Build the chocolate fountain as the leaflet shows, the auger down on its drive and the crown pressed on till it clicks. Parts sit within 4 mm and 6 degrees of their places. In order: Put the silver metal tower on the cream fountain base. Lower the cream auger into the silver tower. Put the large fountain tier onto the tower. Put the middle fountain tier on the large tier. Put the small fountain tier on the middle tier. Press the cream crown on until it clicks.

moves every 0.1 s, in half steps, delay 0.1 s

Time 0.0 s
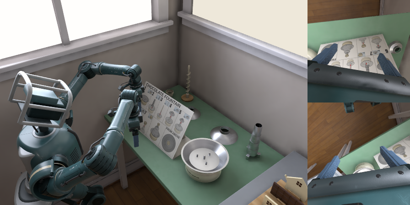C536 R472710478500600501473499596110e453669406 L471729562500600500472500596110e402685590

hold
L501494503499492502500
L503486507499480504500
L505476511498466506500
L505468513497454508500
L506464516494448508500
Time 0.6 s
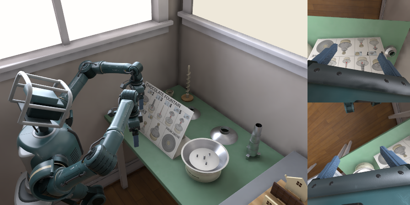C536 R472710478500600501473499596110e453669406 L472724565496600498450500586110e403683588

L509464516494446508500
L509464516493444507500
L508462513493444507500e507484483
L509462516491444506500e507484483
L510462514491446506500
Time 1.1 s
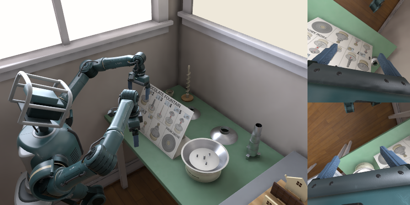C536 R472710478500600501473499596110e453669406 L474713569493599487413500549110e406680584

L511462515489446505500
L511462515491446503500
L511462515490444500500
L511462515490444500500
L513462516488446499500
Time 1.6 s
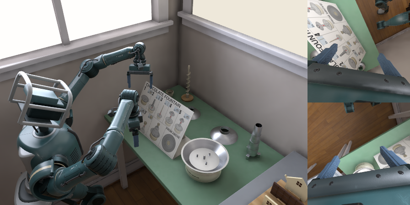C536 R472710478500600501473499596110e453669406 L477703573500597475400500499110e407678581

L513464516488446499500
L513462516489446498500
L513462516491444496500
L515462517491444496500e485482497
L514462519492446494500
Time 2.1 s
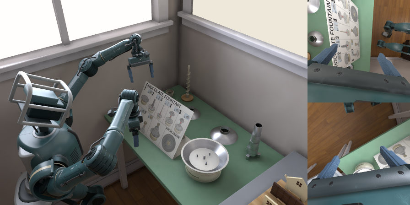C536 R472710478500600501473499596110e453669406 L480693578517594470414500449110e405675580

L515462517493446493500
L515462520493444493500
L517462521493444493500
L516460523494444491500
L514460522495446489500
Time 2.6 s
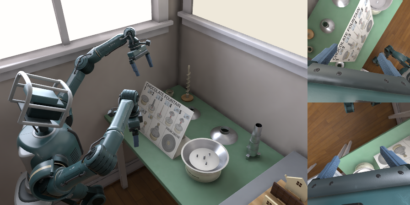C536 R472710478500600501473499596110e453669406 L485682583538590478450500413110e401671580

L513462523495446489500
L513462523498444489500
L513462523498444489500
L512462525498446489500
L512462525501446488500
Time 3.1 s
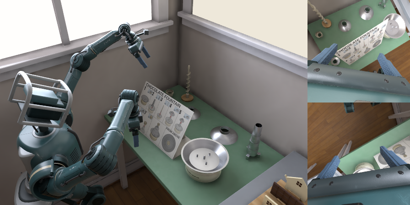C536 R472710478500600501473499596110e453669406 L488672590553585500500500400110e397666577

L510468521501454491500
L506474516502466494500e509496487
L505486511501480496500e511502495
L502496504501492498500e504502498
hold
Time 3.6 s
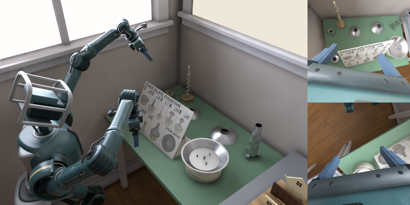C536 R472710478500600501473499596110e453669406 L489666593555582516527500404110e398664574

hold
L500500500500500500500
R500494500e500494500 L500494500e500494500
R500480500e500480500 L500480500e500480500
R500464500e500466500 L500464500e502466501
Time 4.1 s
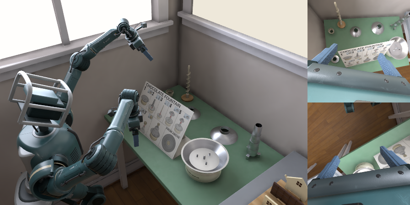C536 R472708478500600501473499596110e453667406 L489664593555582516527500404110e399662574

R500456500e500458500 L500456500e503458499
R500456500e500456500 L500454500e502456497
R500462500e500458500 L500462500e498458503
R500476500e501470498 L500476500e495470507
hold
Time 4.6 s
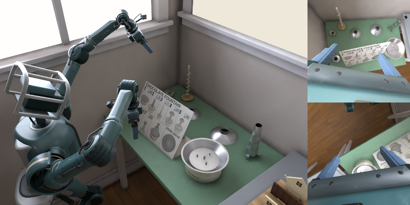C536 R472697478500600501473499596110e453656406 L489653593555582516527500404110e398652574

hold
hold
L500498500
hold
B501499501
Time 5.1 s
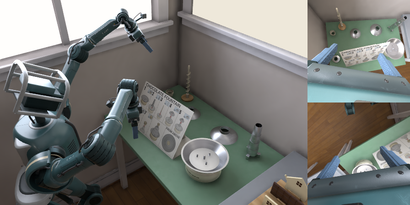C536 R472698478500600501473499596110e453656406 L489653593555582516527500404110e398652574

B506496504
B514491508
B522485513
B530480518
B536476522
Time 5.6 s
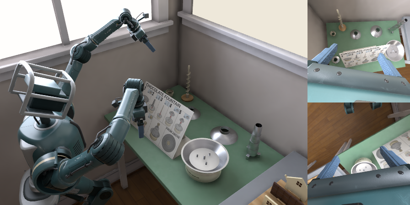C536 R481697479500600501469499595110e465656406 L495653595555582518531500405110e405652572

B542473525
B546470527
B549467530
B552466532
B554465533
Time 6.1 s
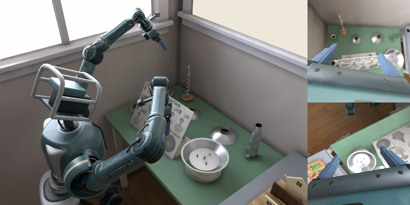C536 R509698483500600501459499591110e501656409 L510653599553582524541500409110e423652567

B554465532
B552466531
B550467530
B547469529
B543473526
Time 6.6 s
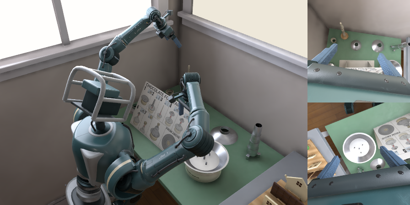C536 R540698490500600501449499586110e540656416 L527653606549582529551500414110e444652564

B537476523
B530480519
B523484514
B516489509
B509494505
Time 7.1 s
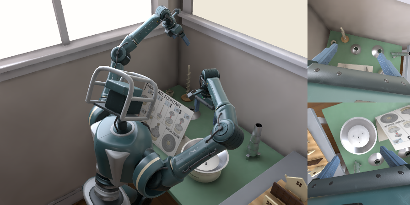C536 R556698496500600501443499582110e561656422 L536653611547582533557500418110e456652563

hold
R497498500
hold
hold
hold
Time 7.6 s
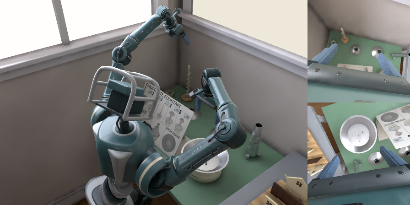C536 R556698496500600501443499582110e562656422 L536653611547582533557500418110e456652563

R511504502498512504460
R526510501496526508460
R538516501494540512460
R547518503494552515467
R551518505495556516500
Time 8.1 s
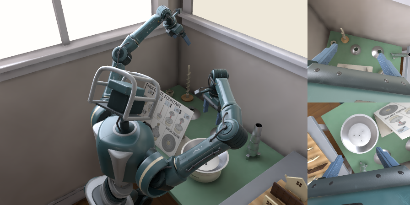C536 R564700497491600498469499595081e564659424 L536653611547582533557500418110e456652563

R552520506496556518500e509514508
R552520506498556517500
R550518507500556517500
R552518509503556518500
R554520509505556516500
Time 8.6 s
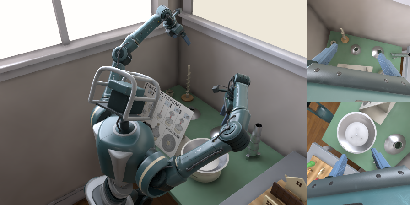C536 R578705499474596506521500598066e568665425 L536653611547582533557500418110e456652563

R553520511506556515500
R553518511506556515500
R556518511509556516500e512518486
R557518513512556513500e510514480
R560518513514556512500
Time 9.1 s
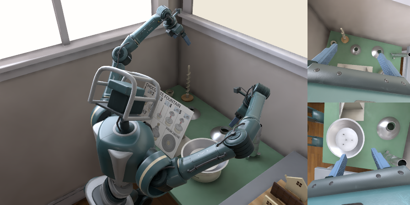C536 R593711502469591529568500573066e572670422 L536653611547582533557500418110e456651563

R560518513516556511500
R561518512516556508500
R561518512516558508500
R561518512516556505500
R563518511518556504500
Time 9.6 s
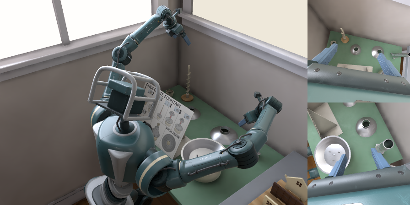C536 R610715506484582555596500528066e574675415 L536653611547582533557500418110e456651563

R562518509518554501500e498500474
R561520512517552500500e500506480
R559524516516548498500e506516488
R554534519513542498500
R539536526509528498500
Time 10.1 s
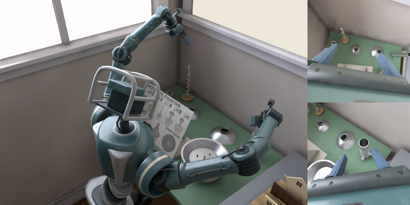C536 R626722509513572568598500481066e575678411 L536653611547582533557500418110e456651563

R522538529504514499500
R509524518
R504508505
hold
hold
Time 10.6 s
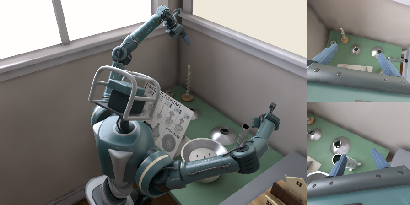C536 R629727513517571568597500475066e576680415 L536653611547582533557500418110e456651563

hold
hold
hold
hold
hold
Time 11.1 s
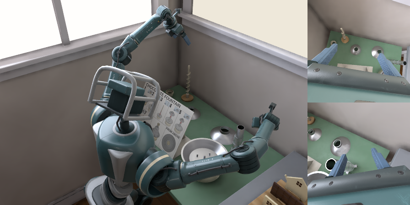C536 R629727513517571568597500475066e576680415 L536653611547582533557500418110e456651563

hold
R482494493502488499500
R463488487500474500500
R447482479500460500500
R433482477500450500500
R432488479501450502500
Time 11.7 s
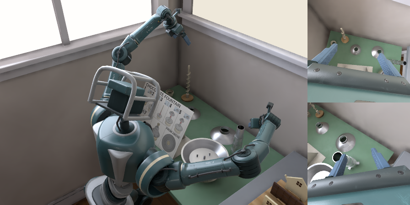C536 R621724510502571571600499498066e577683408 L536653611547582533557500418110e456651563

R436496488500454503500
R454516505498470501500
R473528520500484500500
R488522517
hold
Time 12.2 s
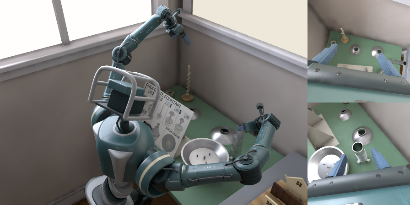C536 R608727510481571568596500527066e578687409 L536653611547582533557500418110e456651563

R500500500
hold
R500504503
R497516512
R492530523e503502520
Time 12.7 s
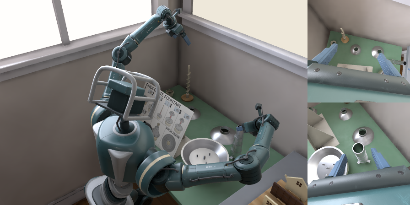C536 R608728511481571568596500527066e578687410 L536653611547582533557500418110e456651563

R492536529
R493536530
R493536528503500500500
R494532522
R493526520500500500500
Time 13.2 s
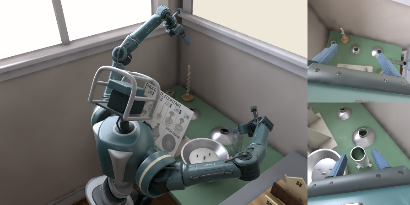C536 R606737518481570569596500527066e579690416 L536653611547582533557500418110e456651563

R494522519
R498514511
R500504503
R500500500
hold
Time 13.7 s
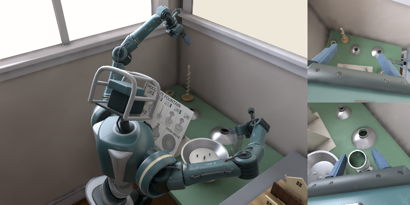C536 R605741522481570569596500527066e580692418 L536653611547582533557500418110e456651563

R500500500500500500460
R500498500500500500460
R500498500500500500460
R500500500500500500460
R500500500500500500460
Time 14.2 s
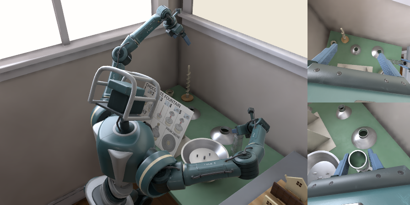C536 R605741522481570569596500527040e579692418 L536653611547582533557500418110e456651563

R500500500500500500490
R500496500500500500490
R500474500500500500490
R500446500
R497420500502498499500
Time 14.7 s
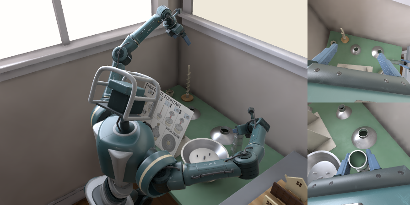C536 R605738521481570569596500527040e579690418 L536653611547582533557500418110e456652563

R493408498502496499500
R489402496500492500500e487458502
R482402493500490500500e486458505
R469402488502482499500e488466501
R455404483502474499500e488468501
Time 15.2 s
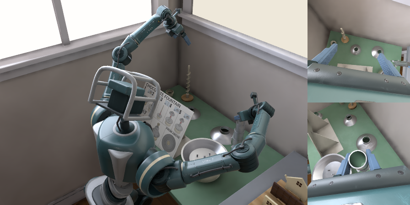C536 R601713520476571567594500533039e576679419 L536653611547582533557500418110e456652563

R439414475500464500500e488470504
R423428467500456500500e490478500
R413450463500450500500e494488495
R409476458500446500500e500496493
R408510456501444502500e504508489
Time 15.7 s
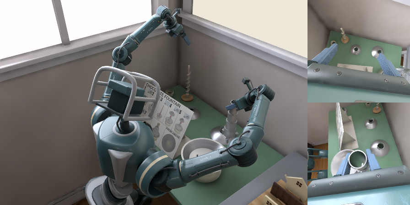C536 R582695512453571553575500567039e574674418 L536653611547582533557500418110e456651563

R411536457501446502500e508518487
R421554461498450501500e510524490
R433562467498458501500e511524494
R453562477500472500500
R475552486500486500500
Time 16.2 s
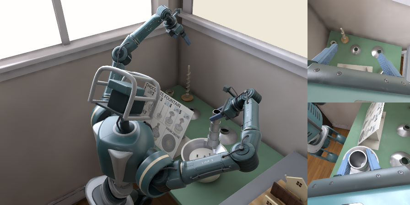C536 R561706502435571527539500592039e576680415 L536653611547582533557500418110e456651563

R491528494499494498500
R499508498
R500498500500500500500
hold
hold
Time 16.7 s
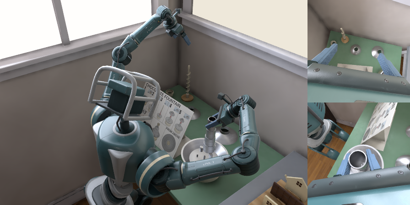C536 R559712501434571525535500594039e577682415 L536653611547582533557500418110e456651563

R497502500
R493504498500502500500
R492506496
R492504496500502500500
R492504496500504500500
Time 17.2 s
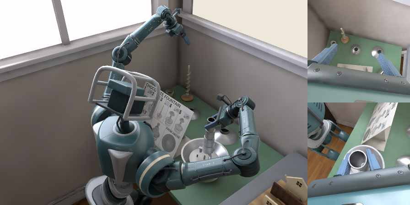C536 R558713500434571525536500593039e577682413 L536653611547582533557500418110e456651563

R492506496
R492506496500502500500
R492506499498502501500
R492504499
R493506498500502500500
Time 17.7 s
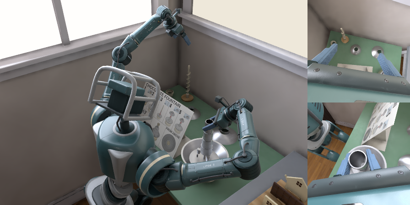C536 R556715499435571527538500592039e577683411 L536653611547582533557500418110e456651563

R495506496
R499508498501502502500
R500510500
R500510500500500500500
R499510498
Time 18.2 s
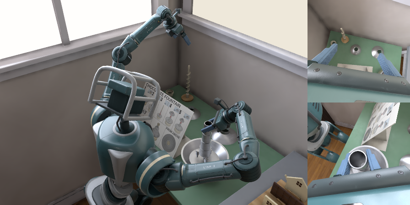C536 R555718499435570528539500592040e577684410 L536653611547582533557500418110e456651563

R499512498
R500516500
R501498502
hold
hold
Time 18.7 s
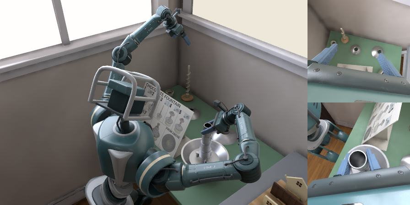C536 R555718499434570528539500592040e577684410 L536653611547582533557500418110e456651563

R500496500
hold
hold
R500482500
R500470500
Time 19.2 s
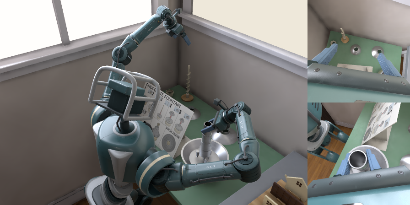C536 R555717499435570528539500592040e577684410 L536653611547582533557500418110e456651563

R500476500
hold
hold
hold
R500500500
R500504500500498500500
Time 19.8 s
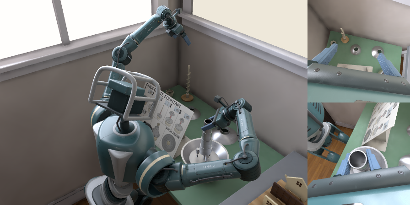C536 R555714499435570528539500592040e577683410 L536653611547582533557500418110e456651563

R500508500
R502508499500498500500
R500508497
R500510500
R500510500
